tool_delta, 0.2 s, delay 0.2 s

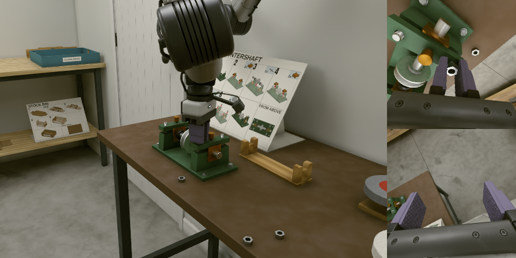R -109 -17 1451, -74 64 -21, -27 1 96, 94. L 20 331 847, 0 100 0, -47 0 -88, 16. Base. Camera 437, 1 34 94, 100 -2 0

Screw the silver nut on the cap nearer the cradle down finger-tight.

R500500500 L500500500500500606484
